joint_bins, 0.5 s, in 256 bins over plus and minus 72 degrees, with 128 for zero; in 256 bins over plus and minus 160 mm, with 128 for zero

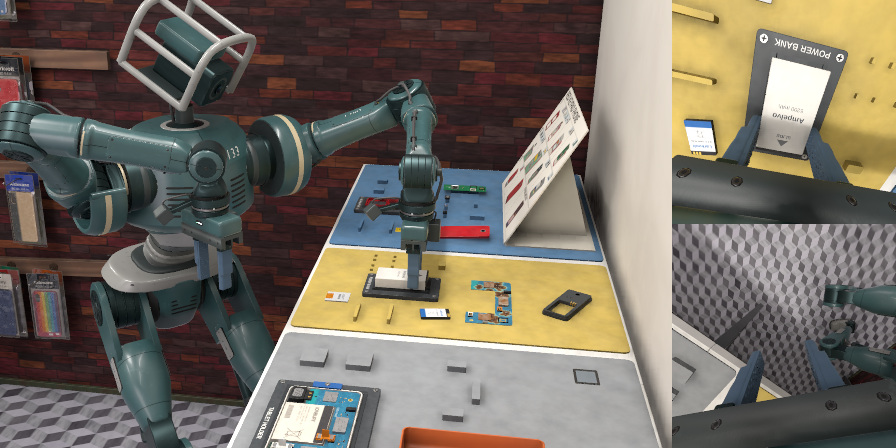R joints 136 32 -122 106 -54 78 138, 412 -133 91, 0 0 -100, -98 -20 0, 50. L joints -55 140 52 92 116 -77 86, 497 246 31, 0 0 -100, -72 69 0, 53. Torso joints 243. Base. Camera 1674 -726 716, -78 52 -36, 56 83 0

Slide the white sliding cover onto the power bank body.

128 128 128 128 128 128 128 116 132 128 129 127 131 123 127 155 128 128 128 128
